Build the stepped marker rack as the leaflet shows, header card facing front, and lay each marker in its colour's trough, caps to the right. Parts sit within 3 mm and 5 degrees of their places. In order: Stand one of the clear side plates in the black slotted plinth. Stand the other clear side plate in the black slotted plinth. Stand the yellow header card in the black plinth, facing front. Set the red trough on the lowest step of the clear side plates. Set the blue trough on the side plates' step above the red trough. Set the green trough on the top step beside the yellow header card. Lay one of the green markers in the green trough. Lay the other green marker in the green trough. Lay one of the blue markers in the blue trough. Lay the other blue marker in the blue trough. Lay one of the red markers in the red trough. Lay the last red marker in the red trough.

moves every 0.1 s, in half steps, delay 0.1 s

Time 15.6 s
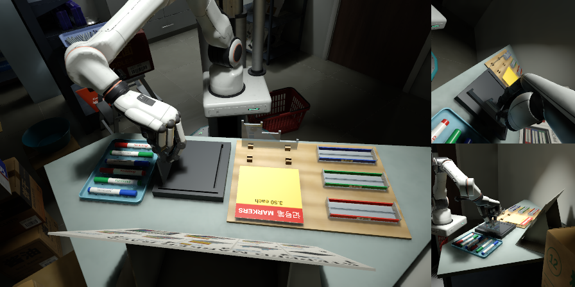C543 R456628379502597475599496490000t521555677i534577678m509576678r485561580l469559572e475546478

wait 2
Rt500509497i499497499m499494497
R502502502t500503499i500499500m500498499
Rt500499500i500501500m500501500
Rt500499500i500501500m500501500
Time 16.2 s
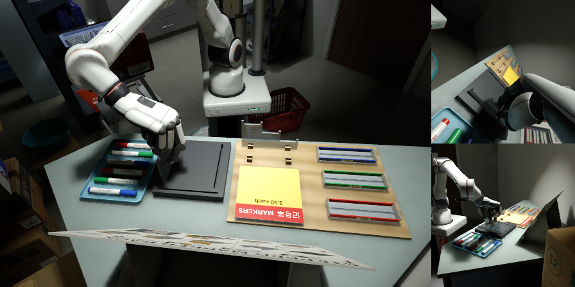C543 R456629379502597475599495490001t521555677i534577678m509576678r485561580l469559572e475546478

Rt500498500i500502500m500502500
Rt500498500i500503500m500503500
Rt500494500i500506500m500508500r500499502l500499502
R500498502t500492500i500508500m500510500r501496505l501497504
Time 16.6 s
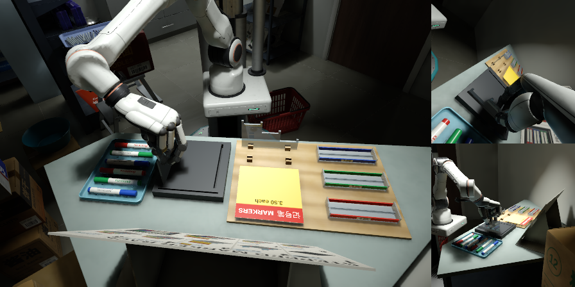C543 R456629379502597475599495490005t521552677i534579678m509578678r485561580l469559572e475546478

Ri500507500r500497509l501497508
Rt500497500r500499505l501499505
Rr500500503l501500503
Rr500500503l501500502
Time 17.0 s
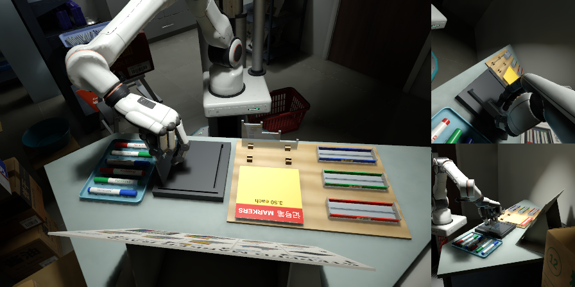C543 R456629379502597475599495490022t521545677i534588678m509588678r486558587l469556579e475546478

hold
Rr500500503l500500502
R500500502r500500503l500500503
Rr500500503
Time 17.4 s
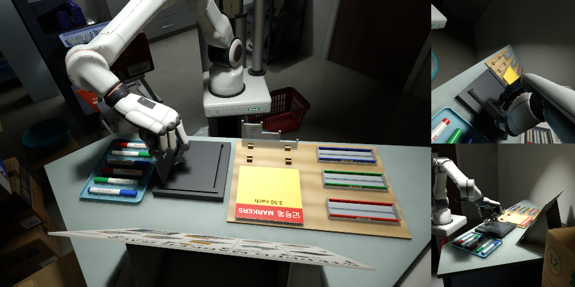C543 R456629379502597475599495490022t521545677i534588678m509588678r486558591l469556582e475546478

hold
Rl501499501
hold
Rt500504500i500497500m500497500
Rt500506500i500496500m500495500r500500501
Ri500496500
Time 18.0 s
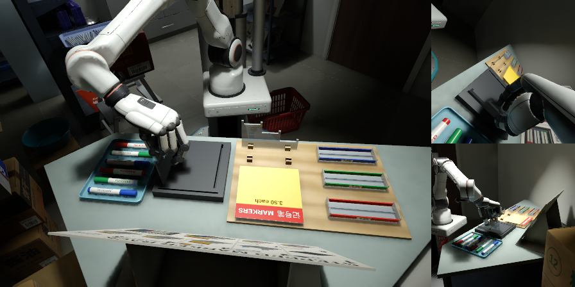C543 R456629379502597475599495490017t521548677i534586678m509586678r486557593l470555585e475546478

Rt500505500i500495500m500495500
Rt500505500i500495500m500495500
Rt500505500i500495500m500495500
Rt500505500i500495500m500495500
